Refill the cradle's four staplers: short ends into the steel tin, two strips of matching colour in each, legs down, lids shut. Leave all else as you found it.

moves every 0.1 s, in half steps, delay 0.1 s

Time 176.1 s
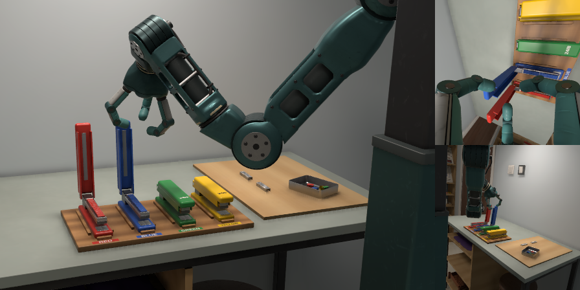C514 R458564555480594529493528404045t500469637i527516636m473515637e519560513

R458496542495476480500
R472514529498480481500
R486538511499488489500
R498550496
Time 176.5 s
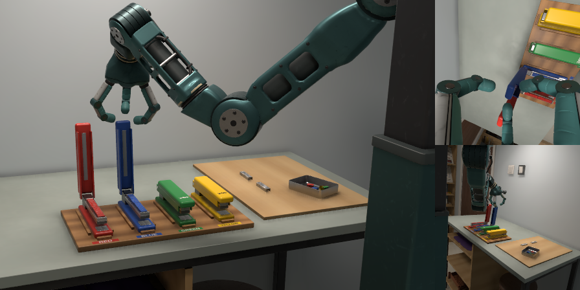C514 R450564563490597523512524404045t500469637i527516636m473515637e510552521

R510536475504502503500
R516510459507508505500
R516498450509518509500
R515496448508526512500
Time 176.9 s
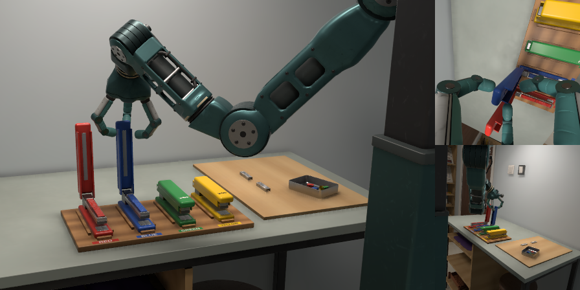C514 R452570557489596526508527404045t500469637i527516636m473515637e514556517

R515498448507528514500
R516504446509526514500
R522516436514516511500
R529530428518506509500
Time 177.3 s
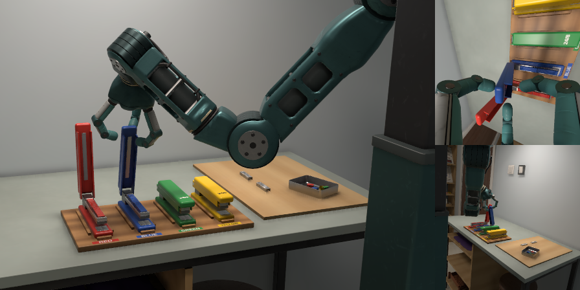C514 R455570546484592535487533407045t500469637i527516636m473515637e516559509

R531548431520500510500
R527562440522500509500
R521574452521500507500
R516580463520500508500
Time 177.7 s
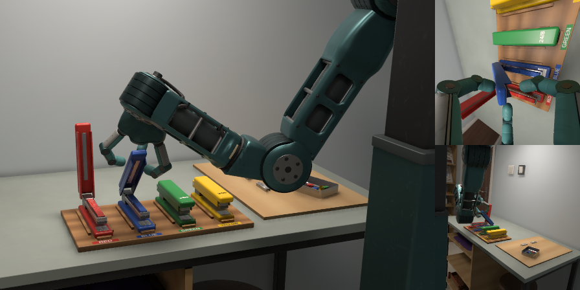C514 R461581532478584550483547413045t500469637i527516636m473515637e528567500

R512574474517500507500
R507562483513500505500
R504548489509500505500
R503536492506500504500
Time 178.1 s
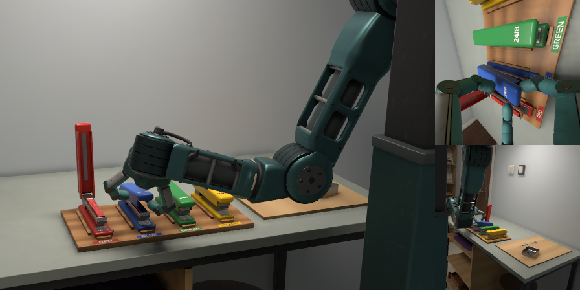C514 R463595528475576559480556420045t500469637i527516636m473515637e537570498

R509520482504500503500
R515508471
R511502477
hold
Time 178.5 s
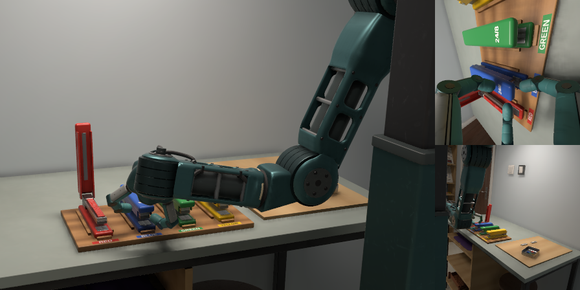C514 R465599523473574561479558421045t500469637i527516636m473515637e539571496

R500500500
hold
hold
hold
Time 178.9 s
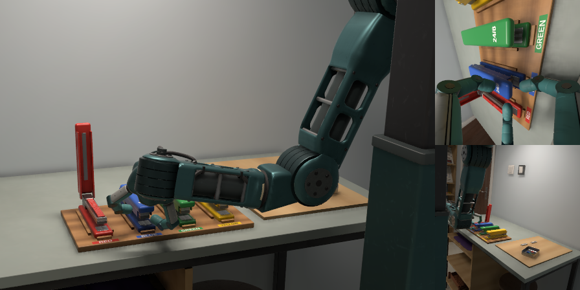C514 R465599523473574561479558421045t500469637i527516636m473515637e539571496

R497476495500498496500
R491450491498496492500
R473428504493494486500
R456418524489492483500
